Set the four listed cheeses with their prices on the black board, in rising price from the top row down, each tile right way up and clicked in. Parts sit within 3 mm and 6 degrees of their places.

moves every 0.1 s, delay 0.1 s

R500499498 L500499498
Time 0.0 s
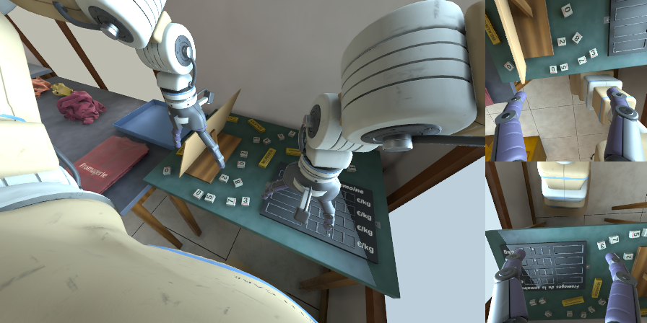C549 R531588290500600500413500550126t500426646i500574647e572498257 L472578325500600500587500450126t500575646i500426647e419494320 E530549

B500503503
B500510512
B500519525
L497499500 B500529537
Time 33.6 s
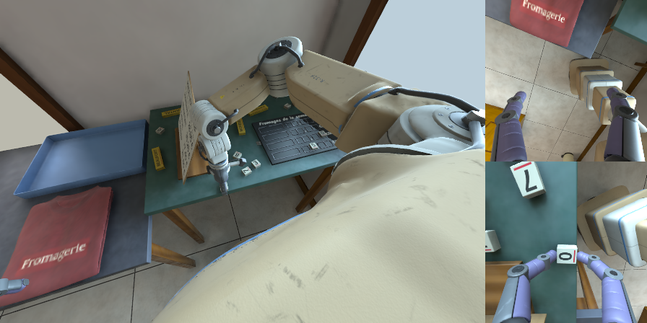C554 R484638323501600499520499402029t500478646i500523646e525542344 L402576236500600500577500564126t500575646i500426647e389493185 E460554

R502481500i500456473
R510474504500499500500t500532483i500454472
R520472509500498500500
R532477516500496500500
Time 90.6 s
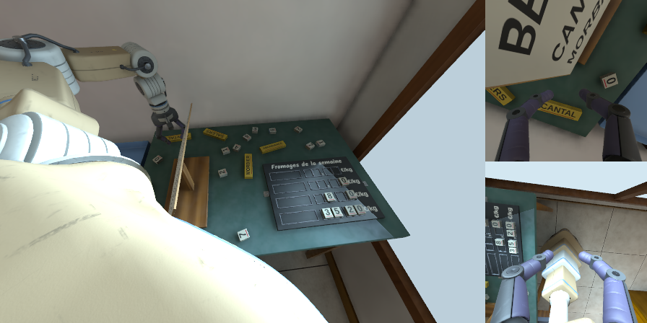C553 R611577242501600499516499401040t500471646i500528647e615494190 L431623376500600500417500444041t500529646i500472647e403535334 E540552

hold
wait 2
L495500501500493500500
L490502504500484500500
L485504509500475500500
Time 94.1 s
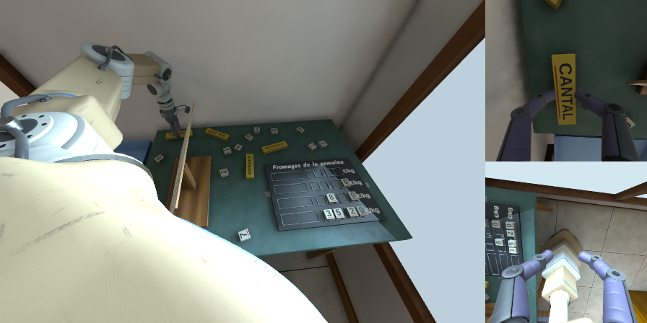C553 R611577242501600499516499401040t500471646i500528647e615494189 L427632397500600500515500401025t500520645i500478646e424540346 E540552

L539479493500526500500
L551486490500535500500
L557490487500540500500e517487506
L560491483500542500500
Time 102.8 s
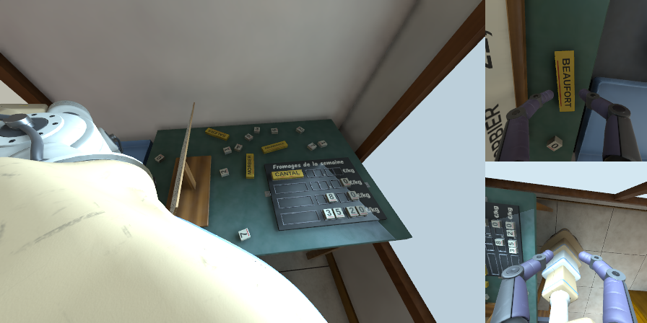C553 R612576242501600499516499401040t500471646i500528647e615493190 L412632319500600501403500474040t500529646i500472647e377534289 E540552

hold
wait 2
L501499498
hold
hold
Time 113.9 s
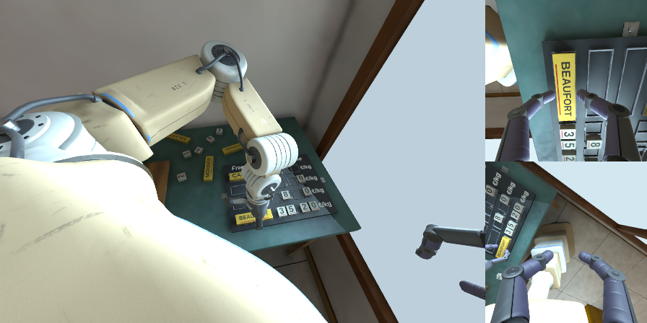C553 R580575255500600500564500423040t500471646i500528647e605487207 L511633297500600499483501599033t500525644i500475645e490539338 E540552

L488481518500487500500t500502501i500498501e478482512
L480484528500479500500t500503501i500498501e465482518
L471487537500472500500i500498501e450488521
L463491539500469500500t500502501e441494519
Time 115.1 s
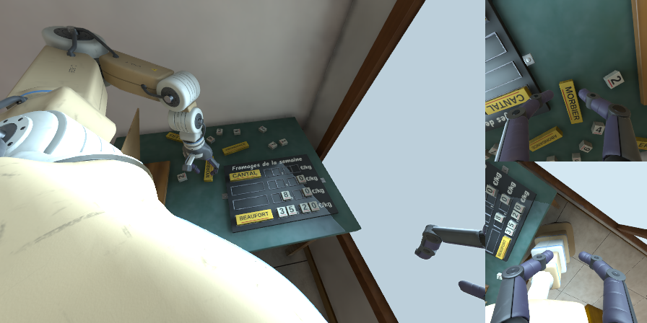C553 R580575254500600500564500423040t500471646i500528647e605487207 L463625335501600499400501510040t500529646i500472647e419534344 E540552

L451511509501470501500
L461511504501476501500
L470510501501481501500
L481506499500488501500
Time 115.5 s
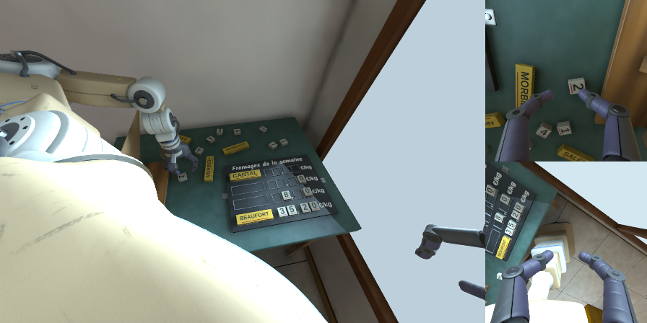C553 R581575255500600500564500423040t500471646i500528647e606487207 L443631340501600500406501465040t500529646i500472647e396540327 E540552

L490503499500493500500
hold
L499499499
hold
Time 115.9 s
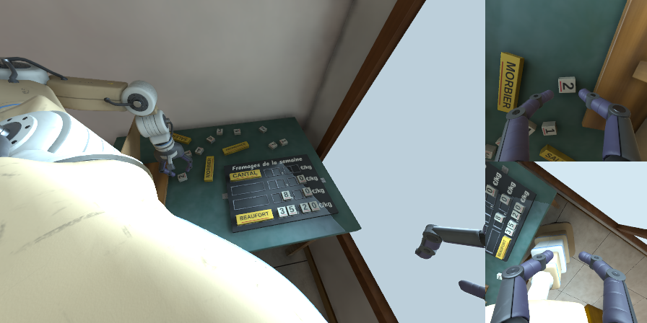C553 R581575255500600500564500423040t500471646i500528647e606487207 L440632340501600500409501460040t500529646i500472647e394541325 E540552

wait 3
L501498498
L502498498
hold
hold
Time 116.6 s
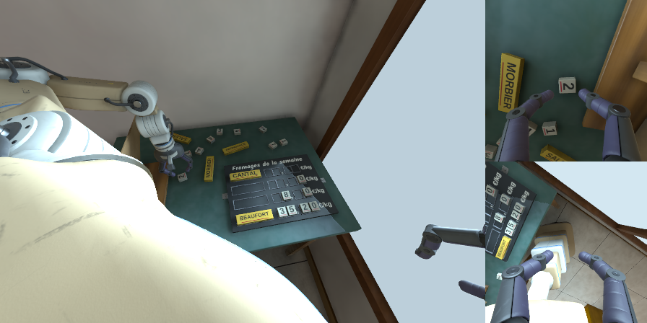C553 R581575255500600500564500423040t500471646i500528647e605487207 L440632339501600500408501460040t500529646i500472647e394541325 E540552

hold
L499506497
L498514496
L498514497
L499509499t500495500i500505500
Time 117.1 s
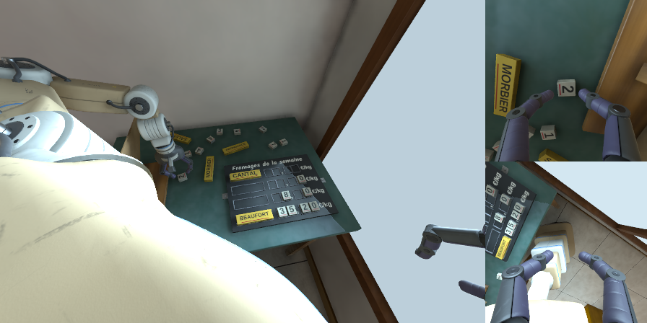C553 R581575255500600500564500423040t500471646i500528647e605487207 L440636339501600500408500460040t500529646i500472647e395541326 E540552

L500504499
L501501498t500495500i500505500
Lt500495500i500505500
Lt500495500i500505500
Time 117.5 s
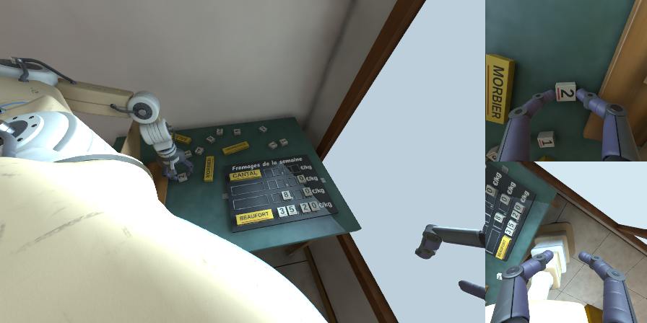C553 R581575255500600500564500423040t500471646i500528647e605487207 L440639339501600500408500460031t500524646i500476647e395541327 E540552

Lt500494498i500510497
Lt500482493i500528488
L500497499t500471485i500543475
L500489499t500468483i500545472
L502480498t500468483i500546472
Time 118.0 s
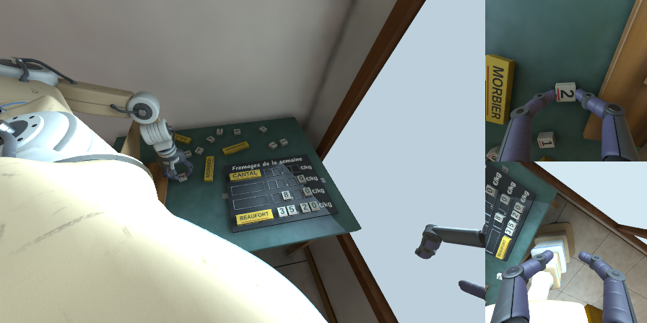C553 R581575255500600500564500423040t500471646i500528647e605487207 L440639339501600500408501460026t500521646i500479646e395541327 E540552

L511474495500506500500
L523473493500513500500
L538478489500521501500
L550485486500527501500
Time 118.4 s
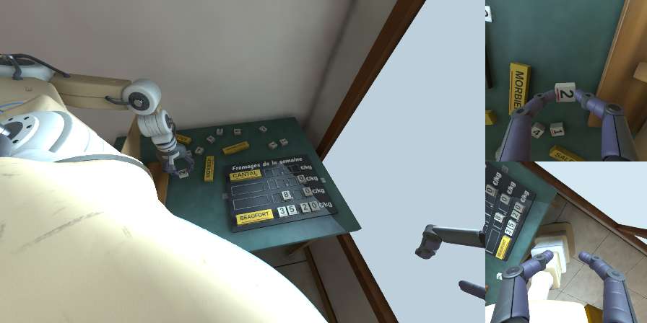C553 R581575255500600500564500423040t500471646i500528647e606487207 L445629338501600500405501469025t500520645i500479646e397540328 E540552

L558490485500532500500
L562493483499535500500e572486538
L564495481499535500500e580483530
L563496482500534499500e579486517
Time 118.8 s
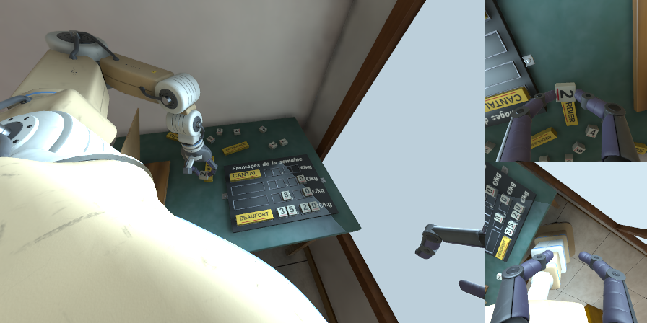C553 R581575255500600500564500423040t500471646i500528647e605487207 L469624331500600500401500515025t500520645i500479646e423535346 E540552

L563498482500535499500e576493507
L564500482500535499500e573498499
L563501482500534499500e567500492
L562503483500534499500e562501486
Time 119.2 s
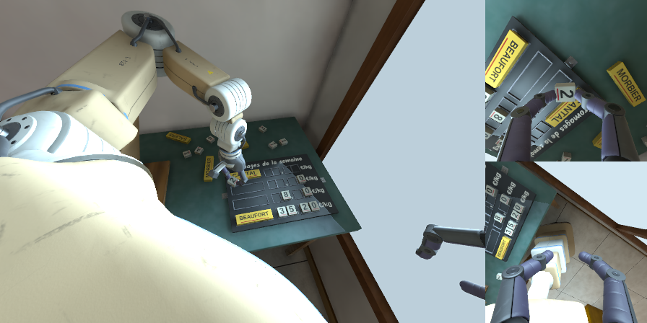C553 R580575254500600500564500423040t500471646i500528647e605487207 L497624324500600500422500563025t500520645i500479646e457530350 E540552

L559507484500534500500
L553508485500531499500
L543508488500525499500
L532509491500519499500
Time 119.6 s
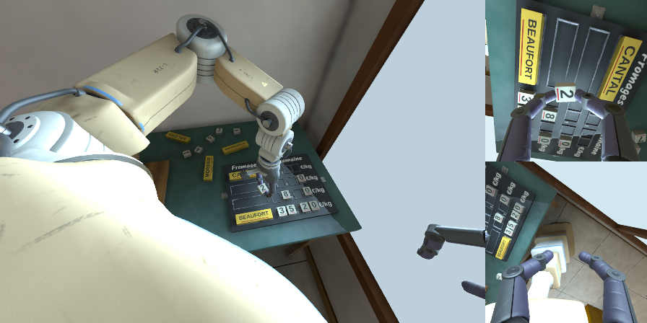C553 R580574254500600500564500423040t500471646i500528647e604487207 L522626317499600499462500593025t500520645i500479646e483531342 E540552

L519506495501512498500
L510503498501506499500
L503501499500502499500
hold
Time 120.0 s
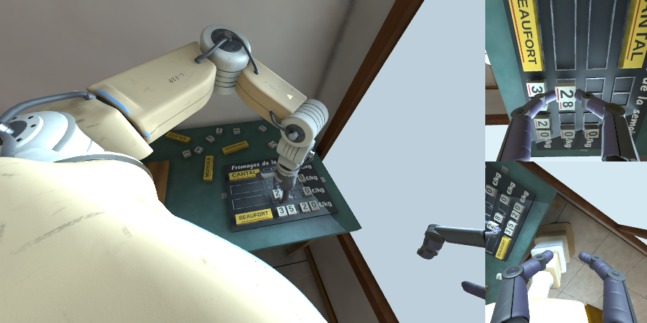C553 R580574254500600500564500423040t500471646i500528647e604487207 L533629315499600500482500598025t500520645i500479646e492533336 E540552

hold
hold
hold
L498499500
L497499501
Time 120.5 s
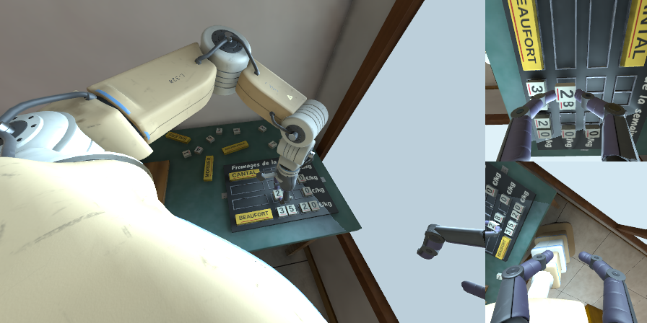C553 R580574254500600500564500423040t500471646i500528647e604487207 L533630314500600499483501598025t500520645i500479646e491533336 E540552

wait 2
L499499499
hold
L499501499
L500505499
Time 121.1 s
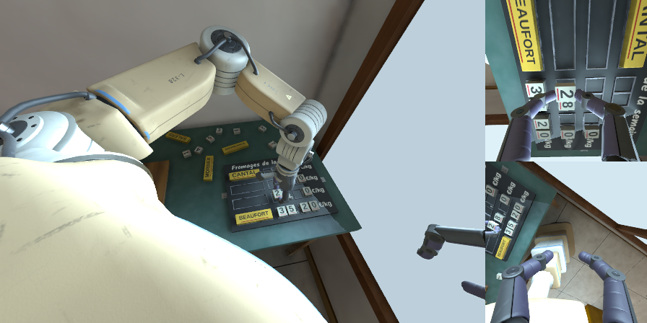C553 R580574254500600500564500423040t500471646i500528647e604487207 L533630315500600499483501598025t500520645i500479646e491534337 E540552

L500508500
L499507500
L499506499
L499506499
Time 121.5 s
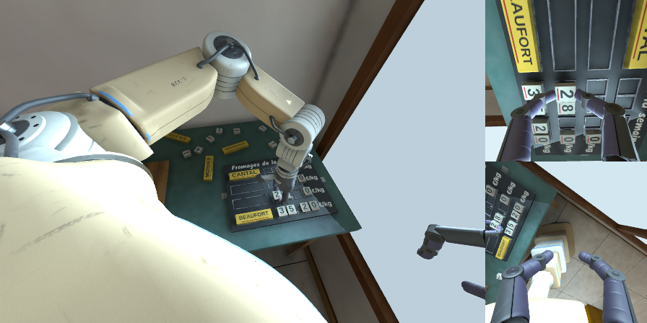C553 R580574254500600500564500423040t500471646i500528647e604487207 L533633315500600499483501598025t500520645i500479646e492536336 E540552

L499506499
L499507499
L498507499
hold
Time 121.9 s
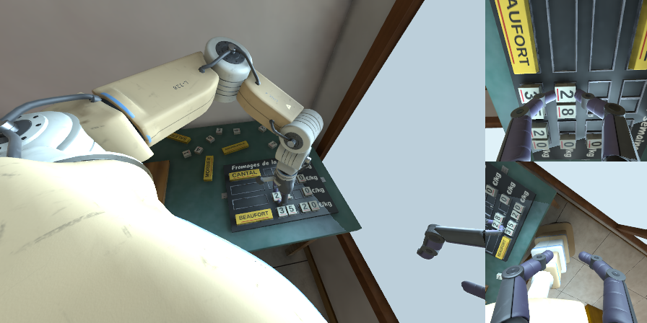C553 R580574254500600500564500423040t500471646i500528647e604487207 L533635315500600500483500598025t500520645i500479646e492538336 E540552

hold
L498503499t500483494i500526490
L499500499t500500501i500501500
L499498499t500502500i500498500
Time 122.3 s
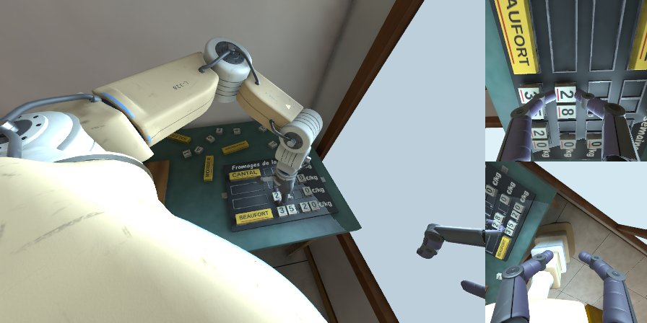C553 R580574255500600500564500423040t500471646i500528647e604487207 L533635315500600499483501598025t500520645i500479646e492538337 E540552

L499496499t500504500i500497500
L498490499t500504499i500497500
L498483500e499485501
L494480508t500502500i500497500e493482504
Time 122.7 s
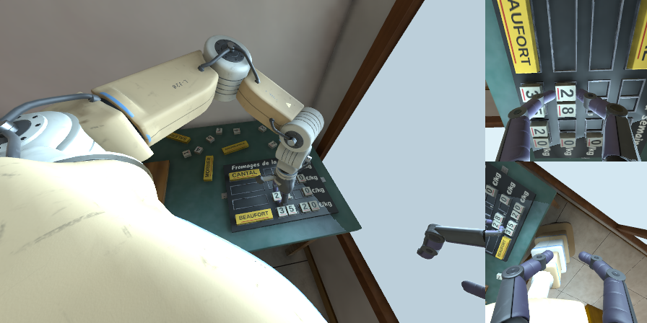C553 R580574254500600500564500423040t500471646i500528647e604486207 L533633315500600499483501598034t500525645i500475646e491534336 E540552

L488480517500498500500t500502501e484486510
L480483530500496501500t500502501
L474486540500496500500t500502501
L469491547500495500500
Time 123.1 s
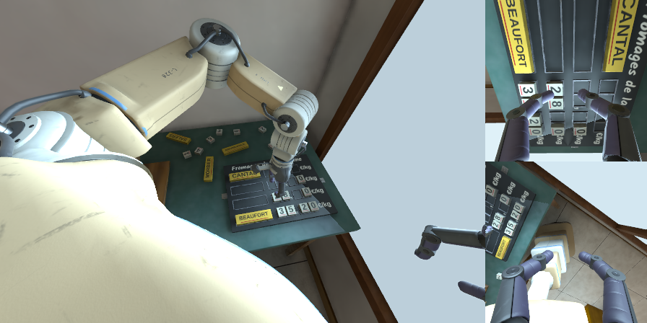C553 R580575254500600500564500423040t500471646i500528647e605487207 L527626325500600500479500598038t500528646i500472646e480530343 E540552

L468494549500495500500
L468496550500495500500
L468498551501495501500
L468501550501494501500i500499501e475498505
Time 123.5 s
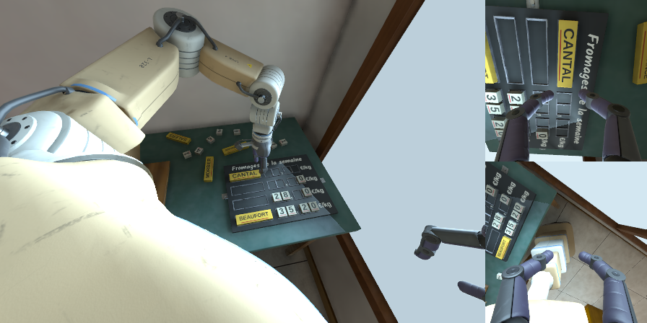C553 R580575254500600500564500423040t500471646i500528647e605487207 L513624347500600499472501596039t500528646i500472646e464529348 E540552

L468504550501494500500
L470507547501495500500
L472511543501495500500
L478512534501496500500
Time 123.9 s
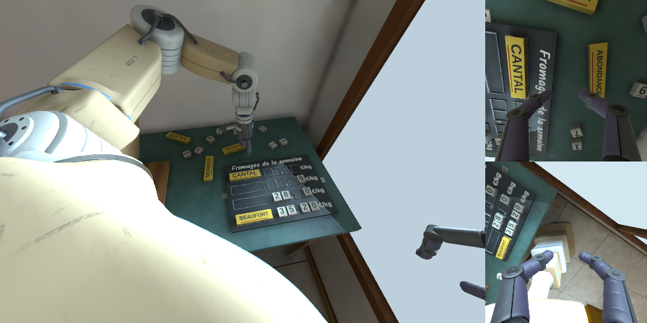C553 R580575254500600500564500423040t500471646i500528647e605487207 L502626366500600499465501594040t500528646i500471647e457529349 E540552

L484511523501497501500
L491508514
L495504507501499500500
L498500501
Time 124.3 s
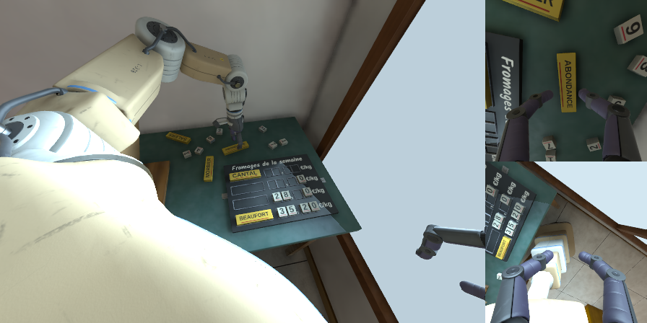C553 R580575254500600500564500423040t500471646i500528647e605487206 L494631378500600499460501592040t500528646i500471647e457534350 E540552

hold
L500499498
hold
hold
hold
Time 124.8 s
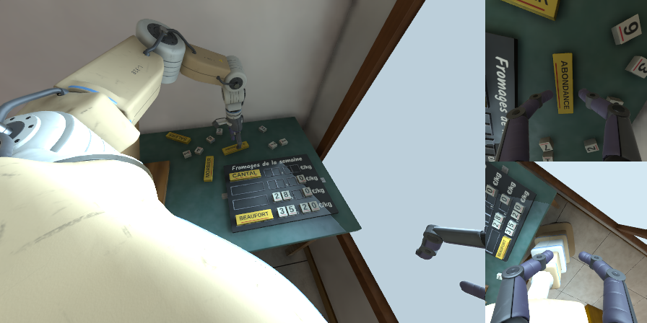C553 R580575254500600500564500423040t500471646i500528647e605487207 L494632379500600500460500592040t500528646i500471647e456534350 E540552

L501498498
L501498497
hold
L500498498
hold
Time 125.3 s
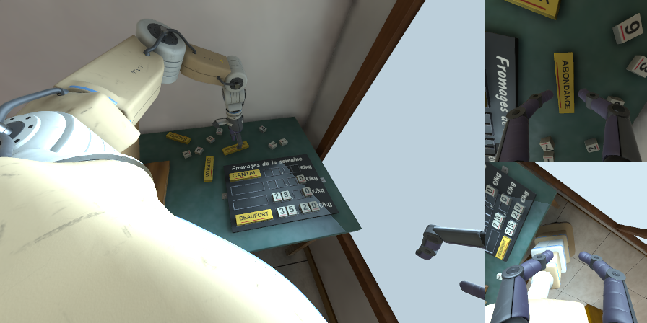C553 R580575254500600500564500423040t500471646i500528647e605487207 L494632379500600500460500592040t500528646i500471647e456534350 E540552

hold
L499506498
L499513497
L499512498
L500508498t500495500i500506500
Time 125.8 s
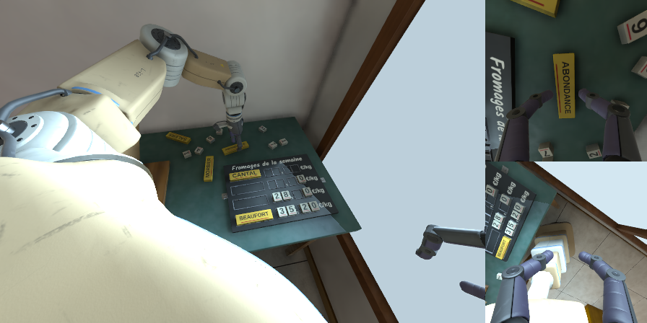C553 R580575254500600500564500423040t500471646i500528647e605487207 L494636378500600500460500592040t500528646i500471647e457536350 E540552

L500504498
L500501498t500495500i500506500
Lt500495500i500506500
L500499498t500495500i500503500
Lt500488496i500518493
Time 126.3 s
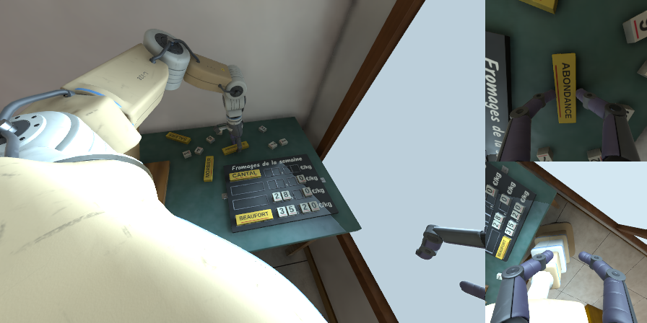C553 R580575254500600500564500423040t500471646i500528647e605487207 L494638379500600500460500592029t500523646i500477647e457538350 E540552

Lt500476489i500536482
L500497498t500467482i500547470
L500489499i500546471
L500479497i500547470
L502472487500501500500
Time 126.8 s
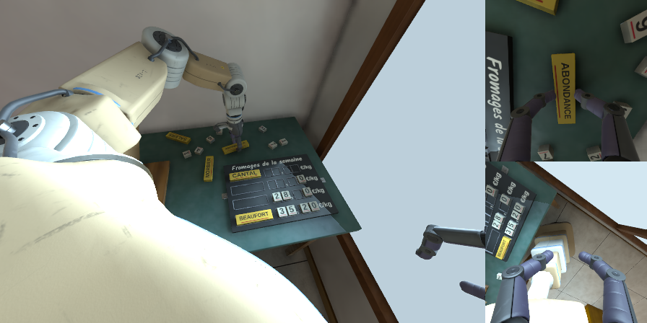C553 R580575254500600500564500423040t500471646i500528647e605487206 L494635378500600500460500592025t500520645i500478646e457537350 E540552

R500499498 L505471475500502500500
L509476460500504500500
L511483447500505500500
L513489439499506500500
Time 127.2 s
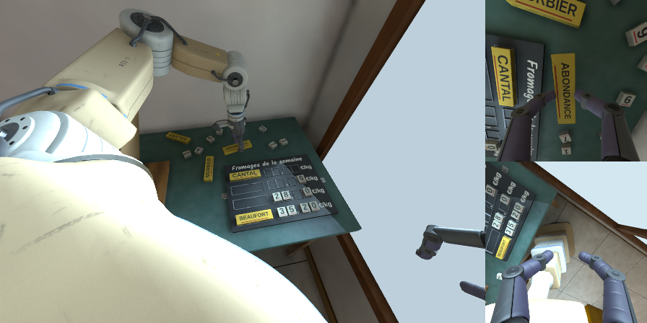C553 R580575254500600500564500423040t500471646i500528647e605487207 L497625365500600500464500593025t500520645i500478646e452530350 E540552

L515494434499507501500
L515498433499507501500
L516501433499506500500
L515505435499506500500
